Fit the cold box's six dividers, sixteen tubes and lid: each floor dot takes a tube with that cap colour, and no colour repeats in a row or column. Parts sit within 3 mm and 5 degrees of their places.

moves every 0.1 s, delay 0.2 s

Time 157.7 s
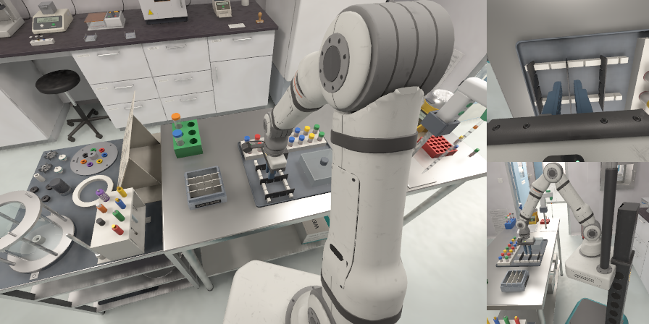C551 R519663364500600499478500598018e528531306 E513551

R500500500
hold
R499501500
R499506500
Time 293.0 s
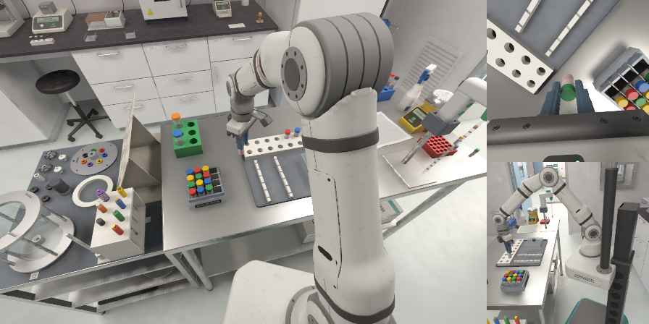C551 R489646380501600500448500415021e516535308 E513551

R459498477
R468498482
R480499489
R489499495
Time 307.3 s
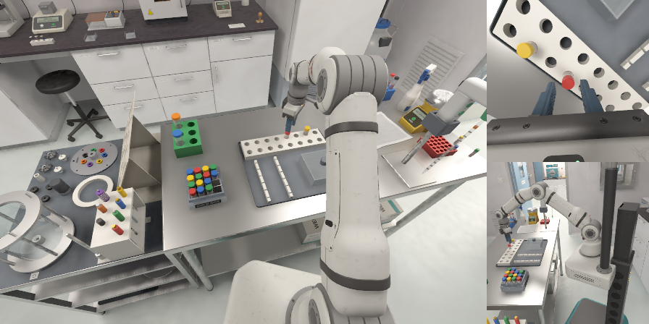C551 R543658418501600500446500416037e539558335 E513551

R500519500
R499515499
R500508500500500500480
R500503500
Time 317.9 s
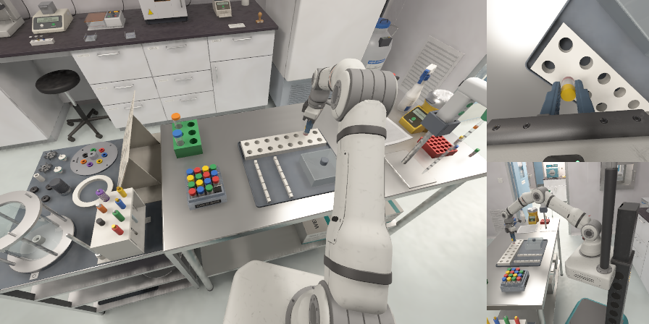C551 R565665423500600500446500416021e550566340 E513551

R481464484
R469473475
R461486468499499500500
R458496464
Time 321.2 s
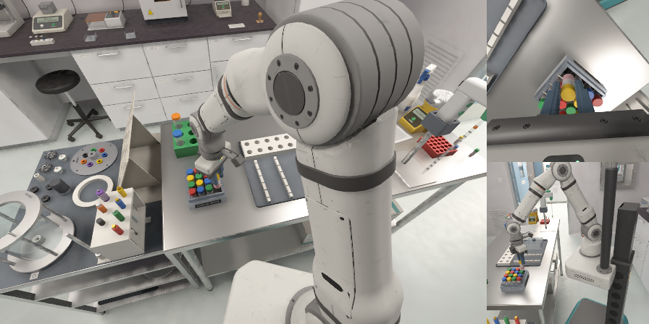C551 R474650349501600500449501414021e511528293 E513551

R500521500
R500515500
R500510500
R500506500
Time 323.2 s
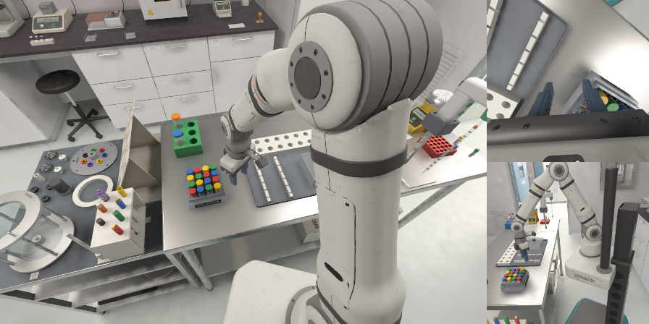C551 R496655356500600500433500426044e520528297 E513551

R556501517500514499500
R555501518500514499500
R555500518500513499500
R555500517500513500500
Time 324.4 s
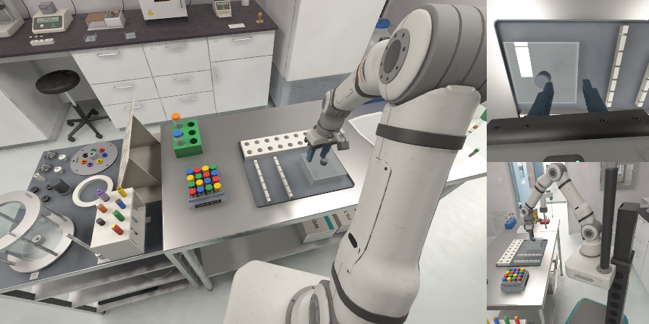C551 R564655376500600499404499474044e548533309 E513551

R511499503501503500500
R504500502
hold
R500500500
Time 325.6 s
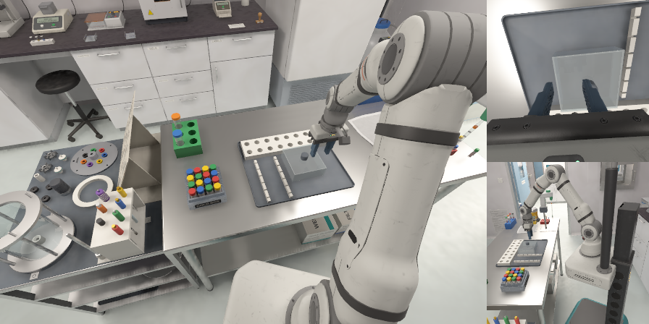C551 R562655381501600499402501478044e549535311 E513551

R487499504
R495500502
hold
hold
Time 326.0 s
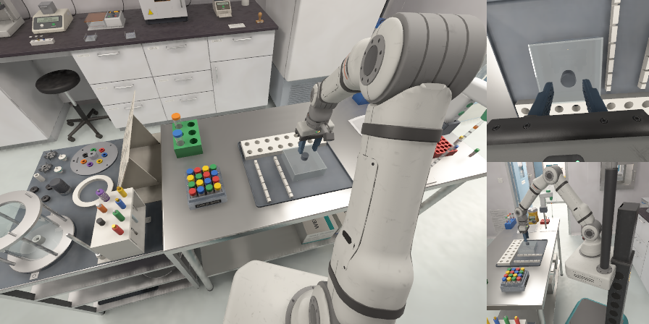C551 R553655384500600500403500478044e544536313 E513551

hold
R501506499500499500500
R501513499
R500519500
R500519500
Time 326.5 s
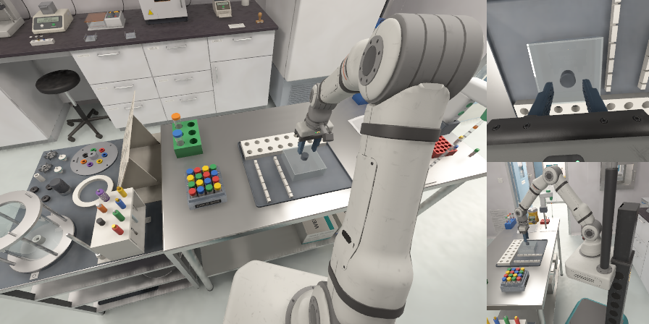C551 R553656384500600500403500477044e544536314 E513551

R500514500
R500508499500500500475
R500504500
R500502500
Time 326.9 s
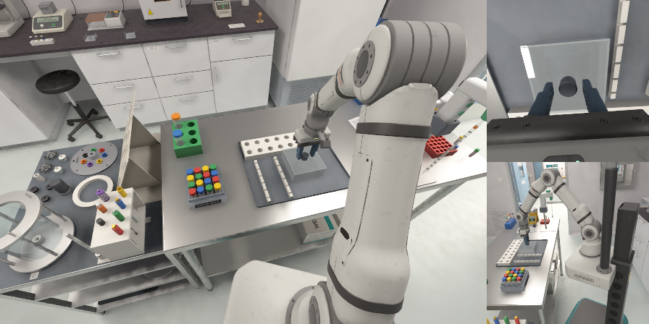C551 R553663384500600500403500477044e544539317 E513551

hold
hold
hold
hold
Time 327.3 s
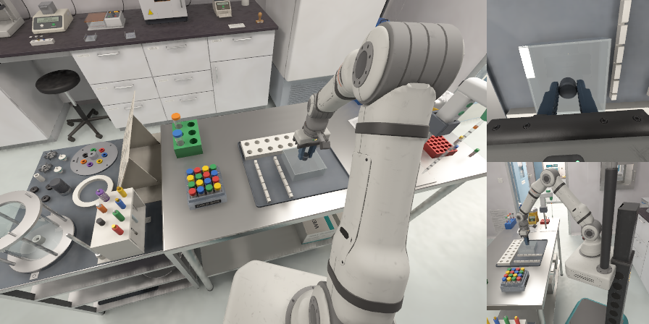C551 R553664384500600500403500477027e544540318 E513551

R500500500500500500490
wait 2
R500493500
R498485499
R487472496
R473465491
R458470487
R449481484
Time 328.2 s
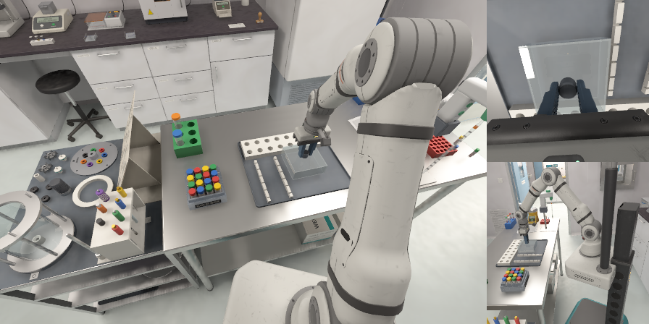C551 R549656383500600500403500477027e541535312 E513551

R444489484
R443490483
R443490482
R444489482500499501500
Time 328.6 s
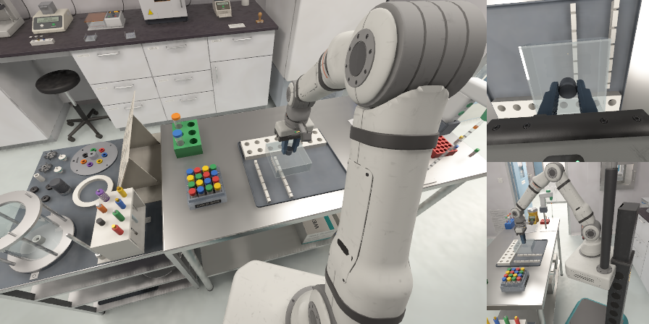C551 R529649377501600500403501477027e532530305 E513551

R444490483
R444490483
R443490483
R443489483
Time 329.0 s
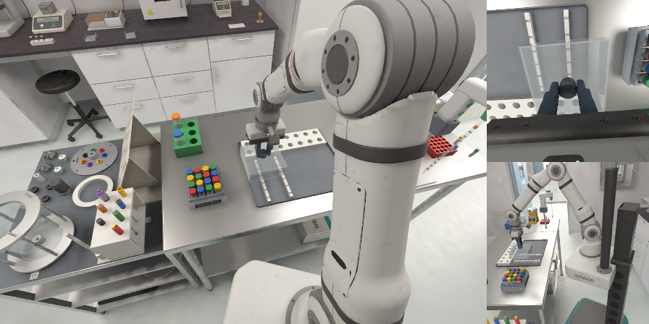C551 R509645371501600500403501476027e525528300 E513551

R444489483
R444489483499500501500
R444490483
R446492484
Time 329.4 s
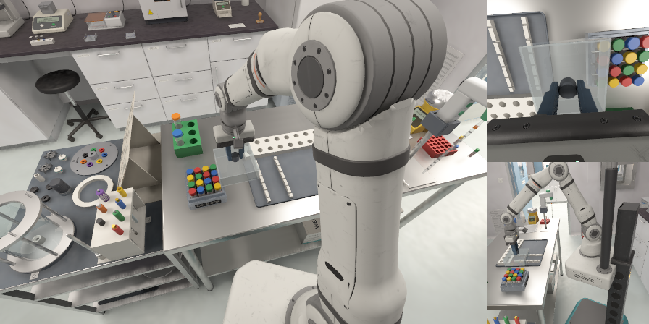C551 R482641364501600500403501476027e515528295 E513551

R457501488500499500500
R470510492
R485513496
R495509499
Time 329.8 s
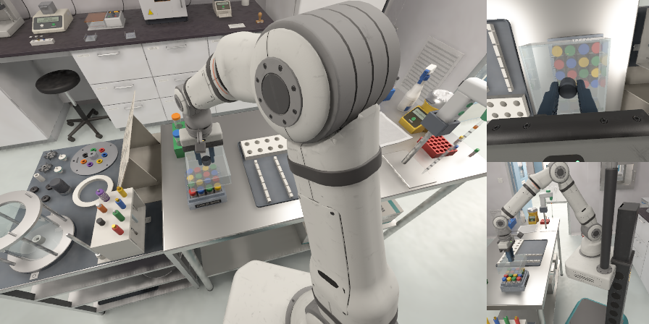C551 R462639358501600499403501475027e507530295 E513551

hold
R501501500
hold
hold
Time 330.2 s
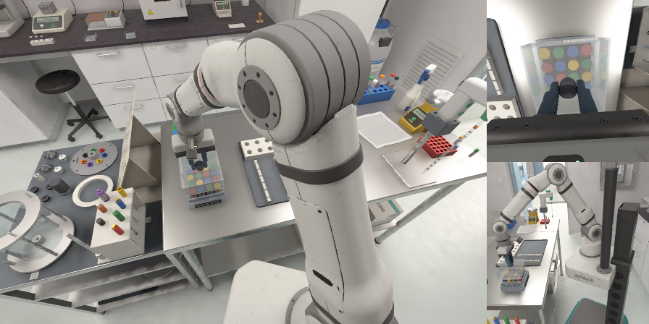C551 R460643358500600499403500475027e505531296 E513551

R501505499
R501511499
R501516500
R500517500
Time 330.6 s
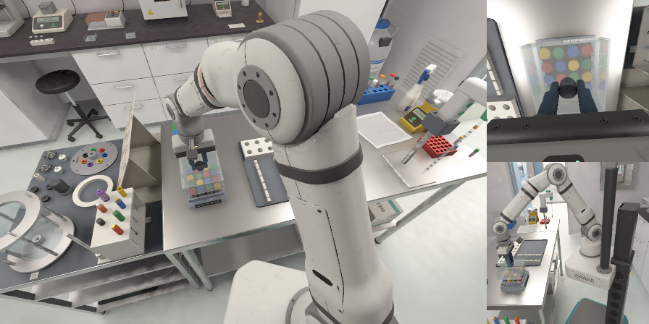C551 R460644358500600499403500475027e505532297 E513551

R500514500
R500510500
R500507500
R500506500
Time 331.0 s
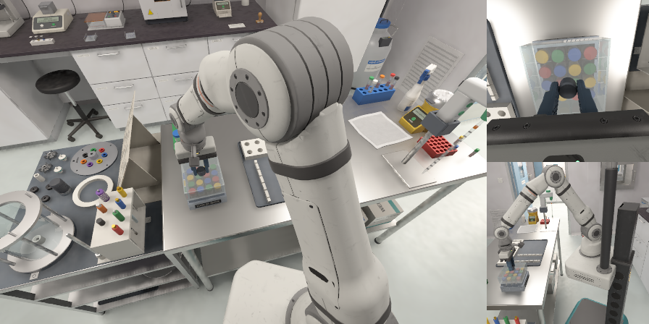C551 R460651358500600499403500475027e503534299 E513551

R500506500
R500506500
hold
hold
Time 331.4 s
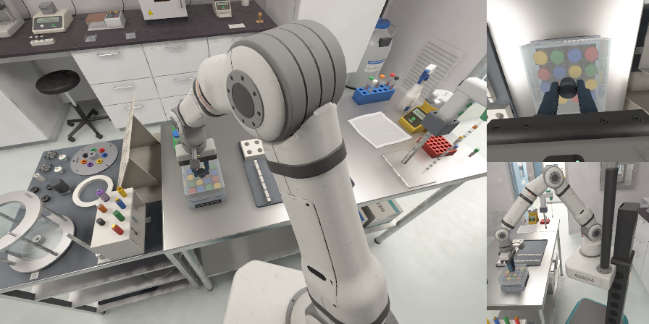C551 R460652358500600500403500475027e502534300 E513551

hold
R500508500
R500511500
R500513500
R500514499
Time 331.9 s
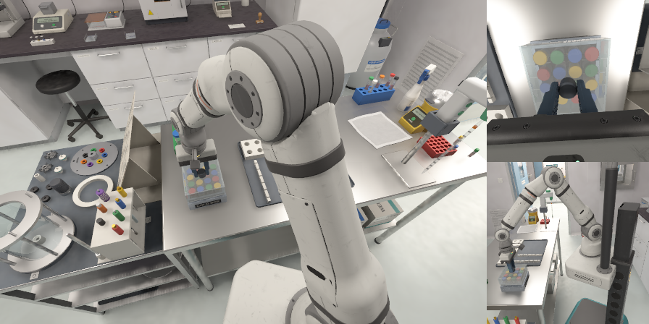C551 R460653358500600499403500475027e502535301 E513551

R500514499
R500514500
hold
R501513500
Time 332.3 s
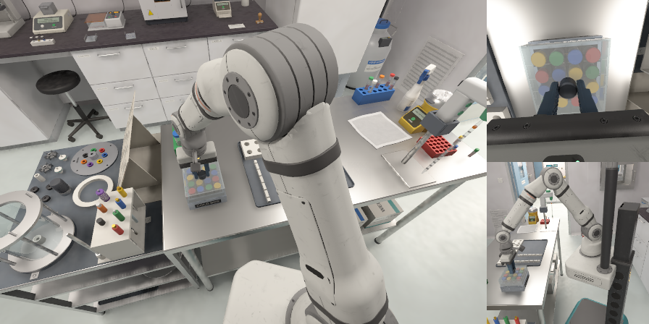C551 R460655358500600500403500475027e501536302 E513551

R501507500
R501502500
R501500500
hold
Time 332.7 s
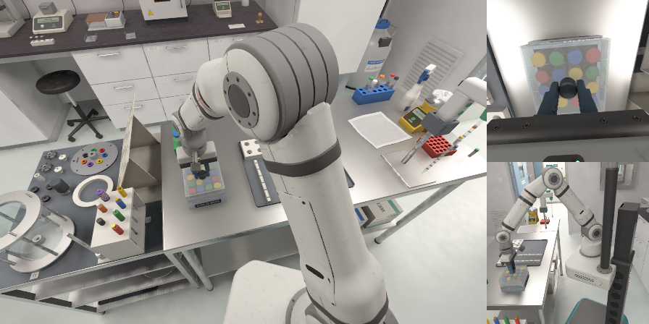C551 R460655358500600500403500475027e502535301 E513551

hold
R501501500499500500511
hold
hold
hold
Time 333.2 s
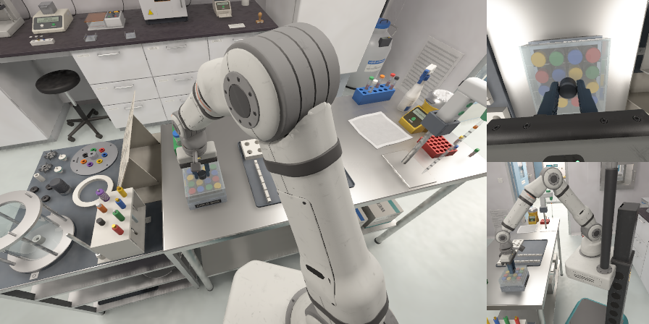C551 R460655358500600499403500475031e502535301 E513551

R499498499
R500490500
R500480499500500500531
R502467497
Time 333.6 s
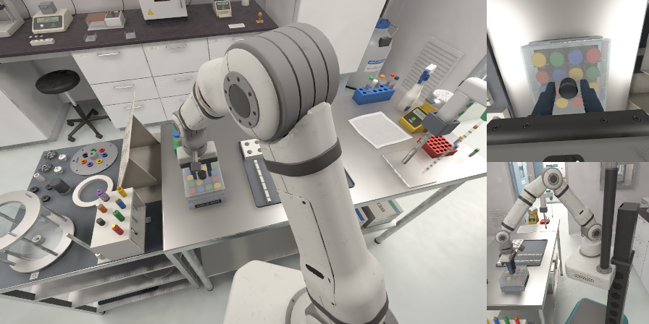C551 R460654358500600499403500475038e502535301 E513551

R505458493
R513457483
R521463473
R522474471
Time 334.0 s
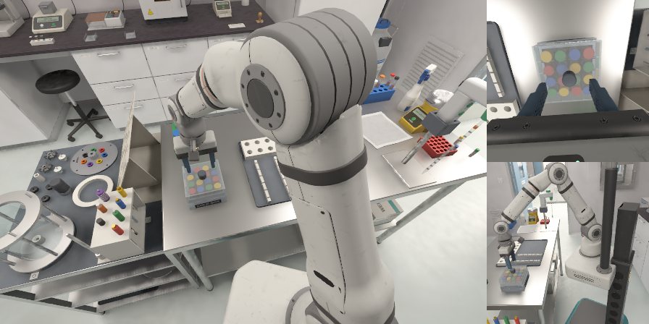C551 R462641356500600499403500475068e506531295 E513551

R519484475
R512493484
R507497492
R503499497
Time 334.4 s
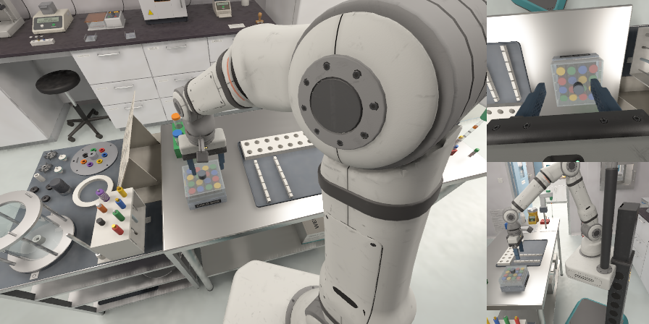C551 R470631344500600499403500475069e517522281 E513551

hold
hold
hold
hold
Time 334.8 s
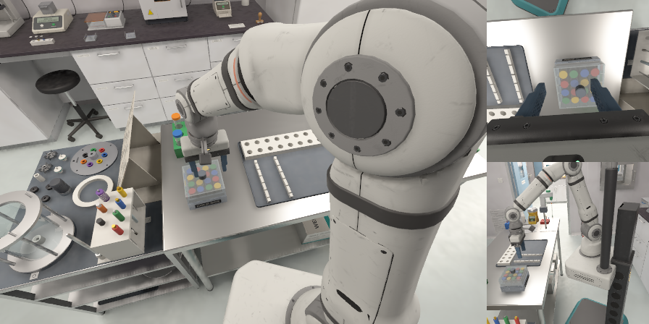C551 R471630344500600499403500475069e517522281 E513551

hold
hold
hold
hold
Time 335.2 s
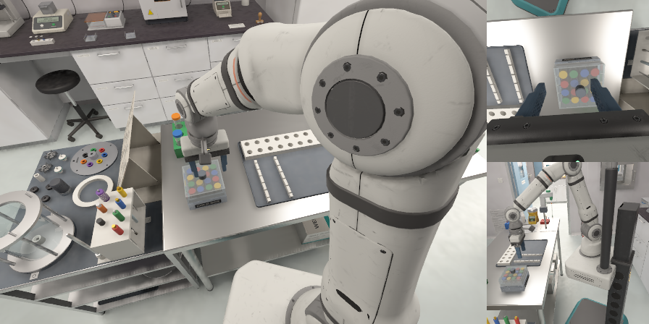C551 R471630344500600499403500475069e517522281 E513551

hold
hold
hold
hold
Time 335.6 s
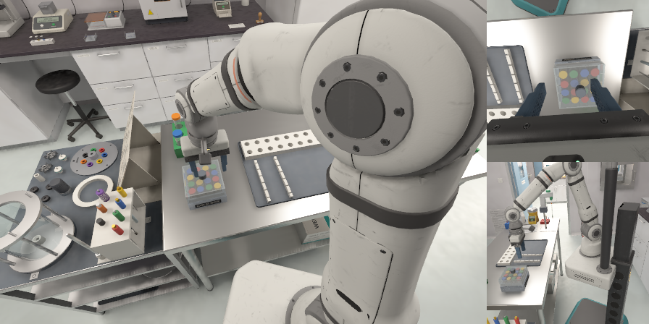C551 R471630344500600499403500475069e517522281 E513551

done
